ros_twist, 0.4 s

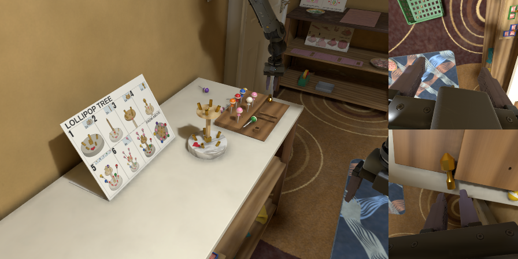R -172 -445 64, 1 0 -100, 62 -79 0, 24. L 535 285 309, 0 0 -100, 0 -100 0, 94. Base. Camera 1113 354 814, -56 -60 -57, -73 68 1

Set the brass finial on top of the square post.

right_twist: {linear: {x: 0.003, y: 0.005, z: -0.068}, angular: {x: -0.01, y: 0.01, z: -0.08}}
right_gripper: {position: 0.024}
left_twist: {linear: {x: 0.000, y: 0.000, z: 0.000}, angular: {x: 0.00, y: 0.00, z: 0.00}}
left_gripper: {position: 0.094}
cmd_vel: {linear: {x: 0.000, y: 0.000}, angular: {z: 0.000}}
